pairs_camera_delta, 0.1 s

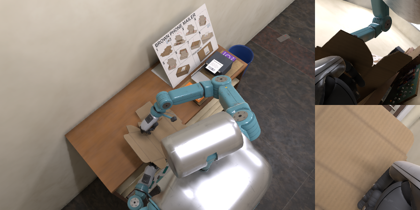R -43 144 1261, 4 55 83, -86 44 -25, 0, tips 21 44 80, 17 47 124, 6 44 74. L -7 299 1224, 29 -29 91, -19 92 35, 30, tips 16 -16 107, 16 -78 108, 6 -44 74. Base. Camera 1223, -6 -47 -88

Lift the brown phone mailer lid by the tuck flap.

R: position x=+0 y=-3 z=+2 rotation rx=+3.8 ry=-5.2 rz=-6.6 thumb thumb_x=+0 thumb_y=+0 thumb_z=+0 index index_x=-1 index_y=+2 index_z=+1 middle middle_x=+0 middle_y=+0 middle_z=+0 | L: position x=+0 y=+0 z=+0 grip=-1 thumb thumb_x=+0 thumb_y=+0 thumb_z=+0 middle middle_x=-1 middle_y=+0 middle_z=+0 | base forward=+0 left=+0 turn_left=+0.0
